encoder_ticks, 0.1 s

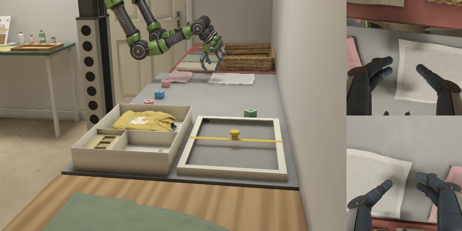R joints -4 19 98 7 -77 170, 629 -170 87, 1 0 -100, -97 -26 0, 46, tips 0 -32 146, 12 31 147, -12 31 147. L joints -24 25 88 -16 -77 -156, 631 5 88, 0 0 -100, 100 2 0, 46, tips 0 32 146, 12 -30 147, -12 -31 147. Torso joints 592. Base. Camera 901 -2370 560, -21 92 -32, 98 21 -3
2001,2259,3167,2126,1171,3982,46,0,-32,146,12,31,147,-12,31,147,1771,2334,3054,1861,1177,274,46,0,32,146,12,-30,147,-12,-31,147,592,0,0,2048

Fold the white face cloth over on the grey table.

2003,2337,3028,2124,1228,3980,46,0,-32,146,12,31,147,-12,30,147,1796,2410,2913,1873,1245,269,46,0,32,146,12,-30,147,-12,-30,147,592,0,0,2048
